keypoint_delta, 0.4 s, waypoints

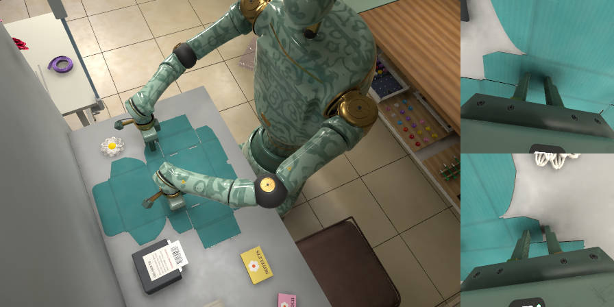R -208 1102 603, 5 99 -10, -42 12 90, 30. L -106 1101 380, 0 100 -1, -42 1 91, 30. Base. Camera 1117, 7 88 46, 100 -8 0

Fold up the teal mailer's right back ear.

R505504491497501503502500495 L501508500497500505501501497 B500500500
